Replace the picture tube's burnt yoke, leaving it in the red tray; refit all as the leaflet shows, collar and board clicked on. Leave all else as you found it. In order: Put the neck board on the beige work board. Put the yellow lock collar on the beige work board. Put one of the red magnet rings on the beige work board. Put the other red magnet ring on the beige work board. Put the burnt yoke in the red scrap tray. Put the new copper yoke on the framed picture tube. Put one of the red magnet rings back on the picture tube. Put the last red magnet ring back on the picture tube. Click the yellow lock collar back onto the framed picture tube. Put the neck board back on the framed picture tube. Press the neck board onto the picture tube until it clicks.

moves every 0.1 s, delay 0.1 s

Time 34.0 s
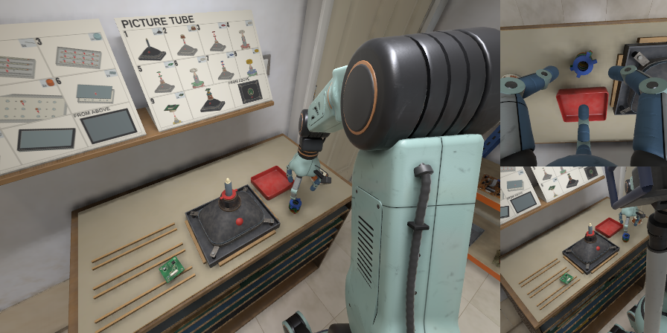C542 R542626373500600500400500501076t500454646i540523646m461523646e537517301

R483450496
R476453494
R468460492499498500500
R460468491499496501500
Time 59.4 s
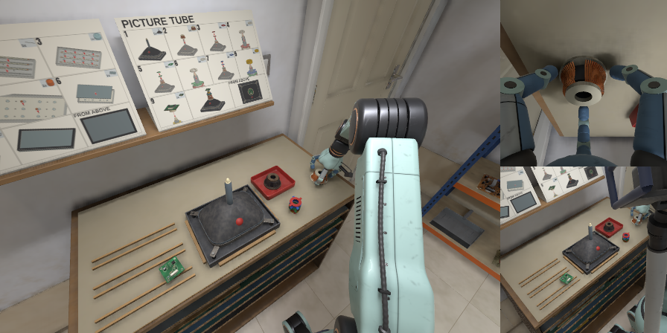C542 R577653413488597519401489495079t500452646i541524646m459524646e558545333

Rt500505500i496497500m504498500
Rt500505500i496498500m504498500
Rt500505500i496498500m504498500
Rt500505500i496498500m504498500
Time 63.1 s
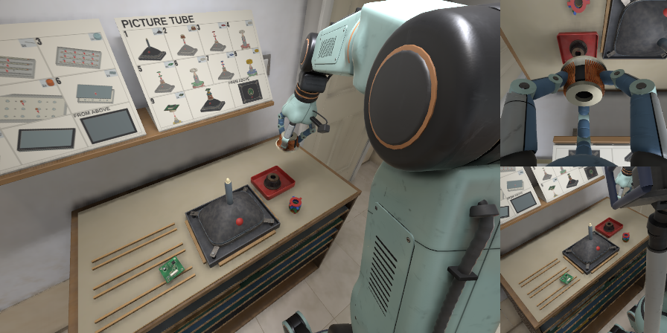C542 R528586384489597520401489495047t500469646i528516646m472516646e536511288

R453499471
R453499472
R452499472
R452499471
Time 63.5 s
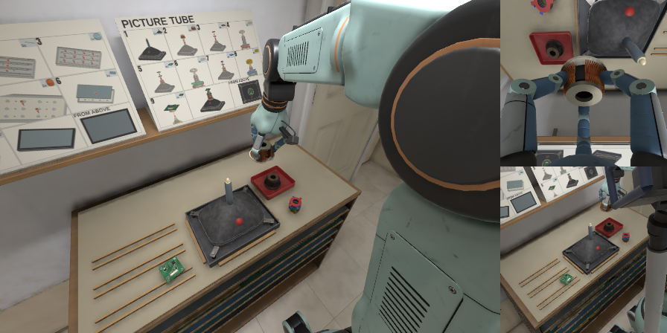C542 R506586372489597520401489496047t500469646i527516646m472516646e535509278

R454499472
R461502476
R469506482
R481511489
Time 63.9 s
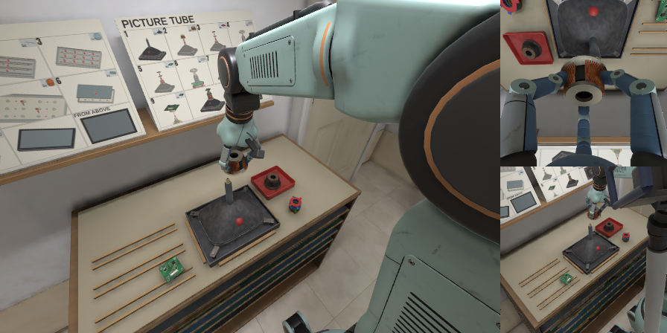C542 R488587361489597520401489496047t500469646i527516646m472516646e535508274

R491514495
R498509498
hold
hold
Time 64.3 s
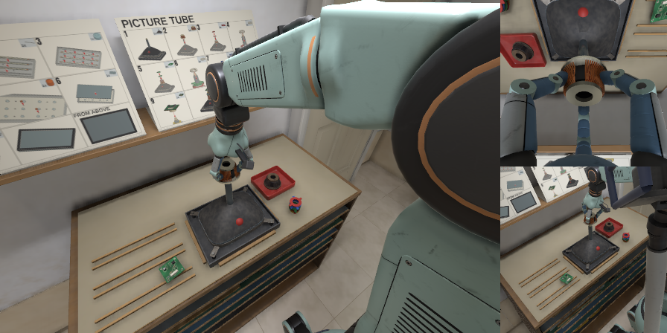C542 R484592358488597519401489496047t500469646i527516646m472516646e534508274

R500499500
R500501500
R500505500
R501510500
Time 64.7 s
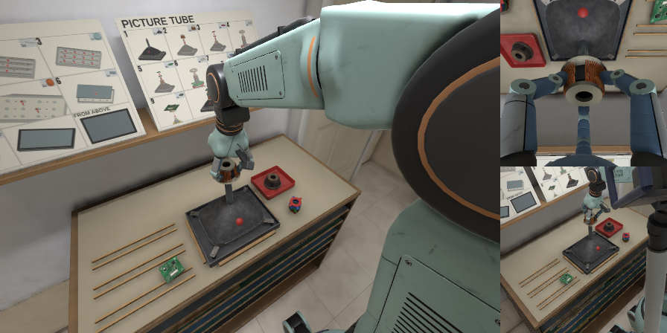C542 R484592358488597519401489495047t500469646i527516646m472516646e534508274

R501512500
R500513500
R500514500
R500514500
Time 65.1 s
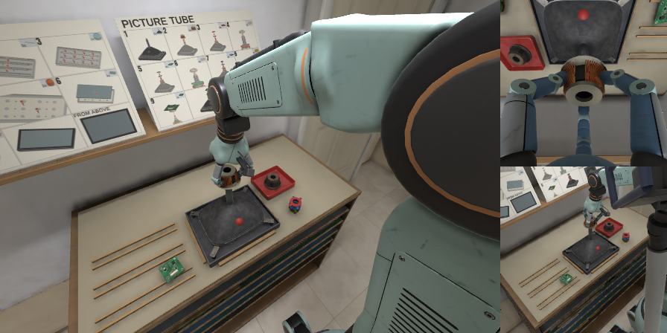C542 R484598358488597519401489495047t500469646i527516646m472516646e534508276

R500518500
R500522500
R500525500
R501527500
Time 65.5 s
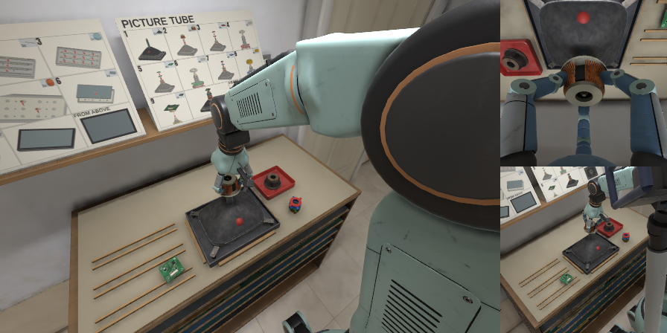C542 R484607359488597519401489495047t500469646i527516646m472516646e532509278

R501527499
R501526499
R500521499
R501516499
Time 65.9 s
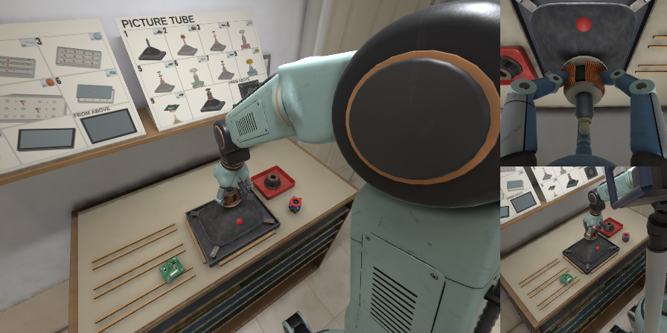C542 R484619359488597519401489495047t500469646i527516646m472516646e529511283

R501512499
R501509500i480490492m521489491
R501505500
hold
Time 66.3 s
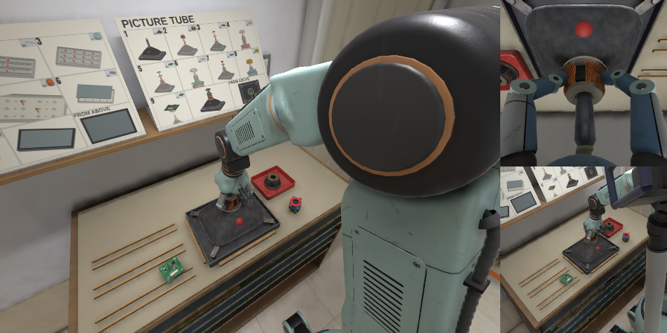C542 R484624359488597519401489495047t500470646i527517646m472517646e528512286

R500499499
hold
Rt500512496i485492494m516491494
R500500500t500504499i495497499m506497499
Rt500499500i501501500m499500500
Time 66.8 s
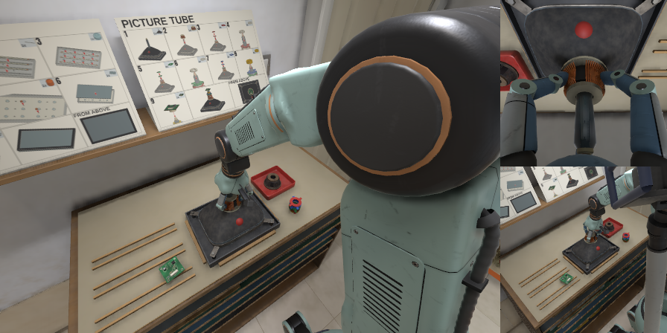C542 R484624358488597519401489495048t500470646i527517646m472517646e527512286

Rt500497500i502501500m497501500
Rt500495500i504502500m496502500
Rt500484500i513507500m488507500
Rt500486500i511506500m490506500
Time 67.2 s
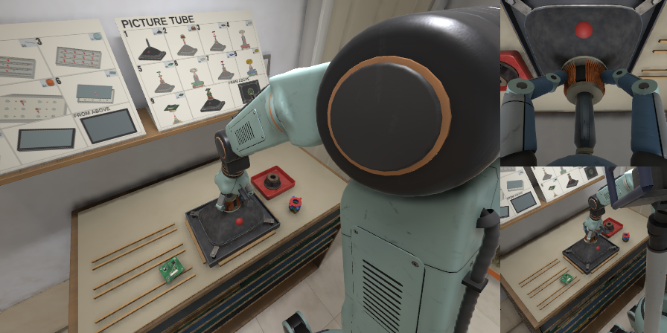C542 R484624359488597519401488495056t500465646i531519646m468519647e527512286

Rt500491500m493504500
hold
Ri501500500
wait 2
R500490500t500505500i496497500m504497499
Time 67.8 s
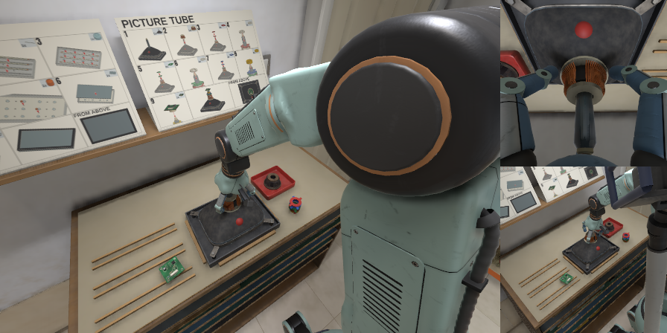C542 R484624359488597519401488495078t500453646i541524646m460524647e527512286

R500478500
R501467500t500505500i496498500m504497500
R500460500t500505500i496498500m504497500
R500457500t500504500i496498500m504498500
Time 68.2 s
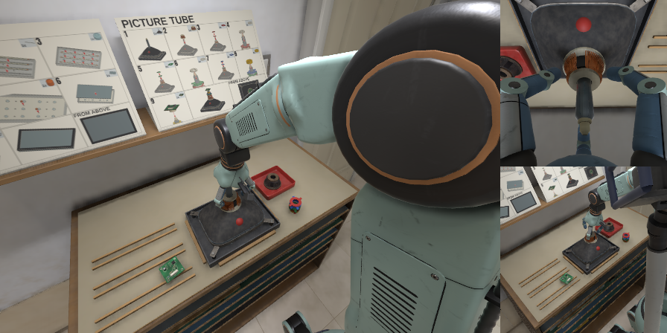C542 R484615359488597519401488495069t500458646i537521646m463521646e530511282

R501459500m503498500
R507466502499499499500t500508498i490494498m510494498
R515475504498499499500t500503499i496498499m503498499
R527488508497499498500t500499501i501500501m499501501
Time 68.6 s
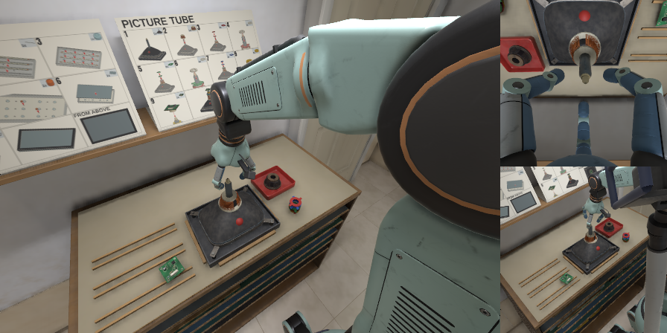C542 R485598359488597519401489495058t500463646i532519646m468518646e534509276

R540496512496498497500t500496501i504502501
R548500514496497497500m497502501
R551501514496497496500
R551504514495497496500
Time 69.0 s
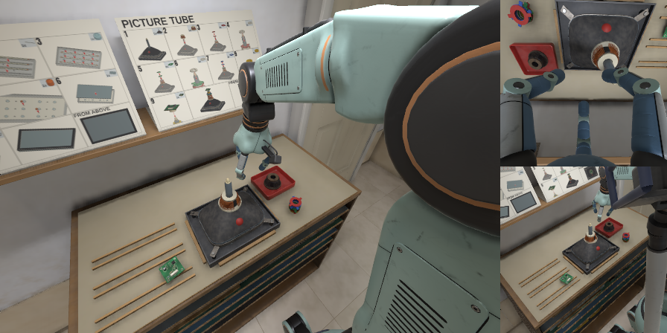C542 R502594363491599513401492492059t500462646i533519646m468519647e535508276

R551509514494497495500
R549516514494497495500
R546523513495497495500
R541532511496498496500
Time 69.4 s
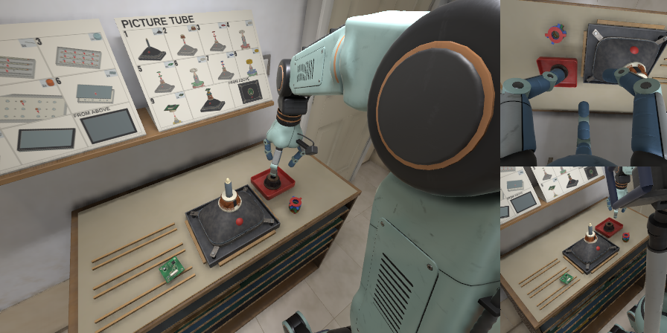C542 R524598369496600504401496488060t500462646i533519646m467519647e535510283

R534539509498499497500
R526546507499499498500
R518550505
R510550503
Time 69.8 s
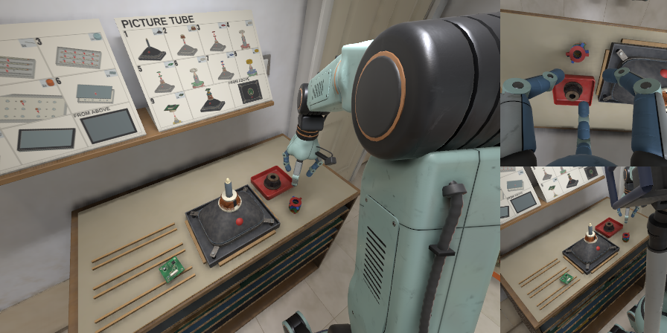C542 R540615373499600500401499486060t500462646i533519646m467519647e536514295

R505548501
R501536500
R500525499
R500513499
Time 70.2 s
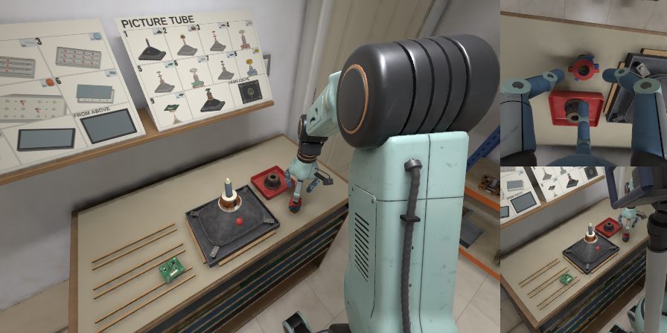C542 R543635373500600499401500485060t500462646i533519646m467519647e537519305

hold
hold
hold
R500509501
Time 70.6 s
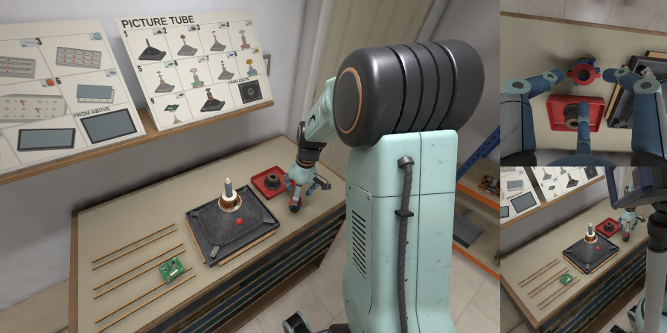C542 R543638373500600500401500485060t500462646i533519646m467519647e537520306

R500519501500501500500
R499523500
R500520500
R500512500
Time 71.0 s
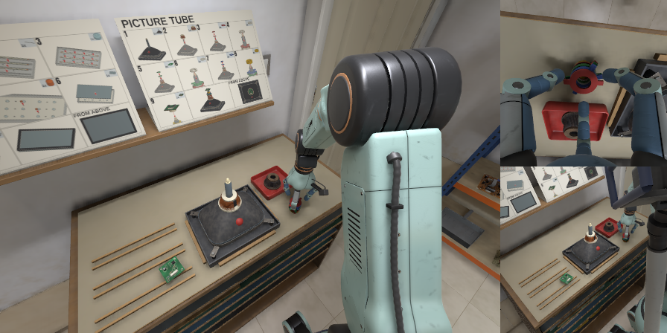C542 R542646373500600500401500486060t500462646i533519646m467519647e537523310

hold
hold
hold
Rt500505500i496498500m505497500
hold
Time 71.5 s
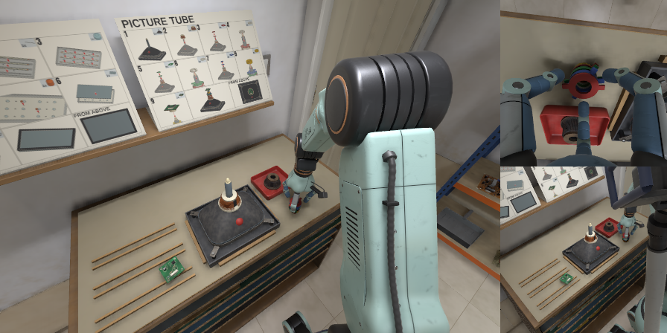C542 R542648373500600500401500486060t500462646i533519646m467519647e537524312

Ri496498500
Rt500504500i496498500m505497500
Rt500504500i496498500
Rt500504500i496498500m505497500
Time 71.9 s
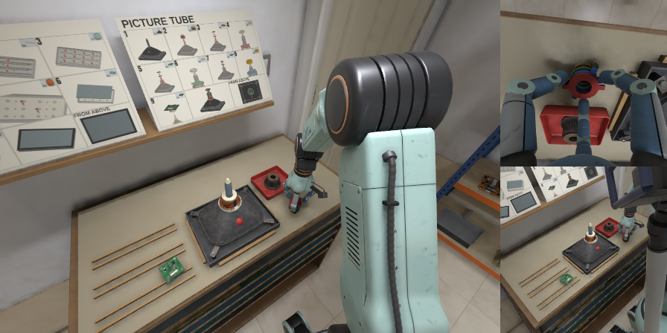C542 R542648373500600500401500486047t500468646i528516646m473516647e537524312

Rt500504500i496498500m505497500
Rt500504500i496498500m505497500
Rt500501500i498499500m502499499
Rt500502499i497498499m504498498
